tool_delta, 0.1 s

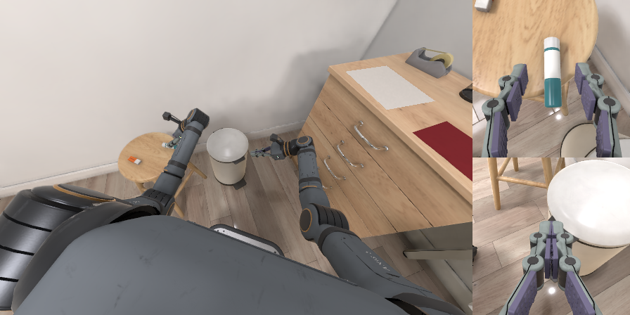R 86 631 418, -83 52 19, 22 0 98, 0. L -297 581 464, -69 71 16, 22 0 98, 52. Camera 1107, 0 85 53, 100 0 0

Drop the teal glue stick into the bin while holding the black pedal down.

R497500502500500500501 L498500503500500500500
